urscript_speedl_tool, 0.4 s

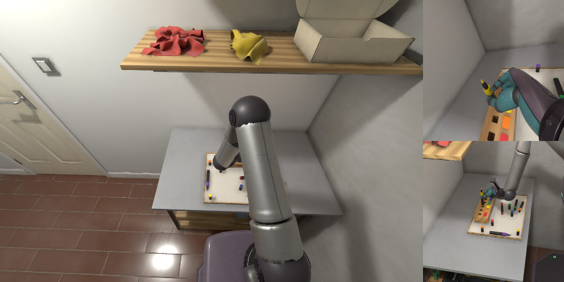R 164 727 581, 3 60 80, 100 1 -4, 4, tips 15 34 124, 16 60 125, 7 45 63, -10 43 56, -22 41 51. Base. Camera 869, 0 76 65, 100 0 0

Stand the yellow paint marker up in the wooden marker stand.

speedl(in_tool([0.000, 0.000, 0.001, 0.00, 0.03, 0.00]), a=5)
rq_move(255)
set_thumb([0.000, -0.007, 0.002])
set_index([0.000, 0.007, 0.003])
set_middle([0.000, -0.001, 0.006])
set_ring([0.000, -0.003, 0.006])
set_little([0.002, -0.002, 0.005])
set_base([0.000, 0.000, 0.000])
